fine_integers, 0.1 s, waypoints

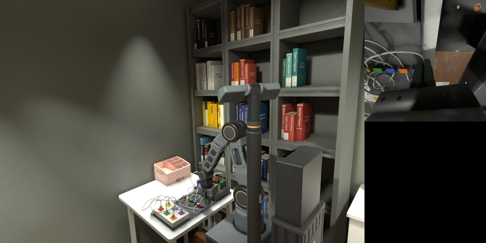R 333 -2 58, 1 -3 -100, -98 -20 0, 3. Base. Camera -434 832 762, 74 -65 -18, -67 -74 -6
33323,-174,5813,24168,-19700,415,285,0,0,0

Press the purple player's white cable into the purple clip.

33441,-215,5834,23969,-19873,442,330,-76,0,0
